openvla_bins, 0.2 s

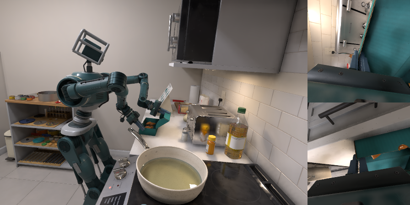R -73 173 1060, 66 75 7, 16 -23 96, 6. L 102 81 1152, 91 41 -5, -38 88 26, 6. Base. Camera 470, 6 -97 -24

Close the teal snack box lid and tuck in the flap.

128 128 128 128 128 128 1 128 128 128 128 128 128 18 128 128 128
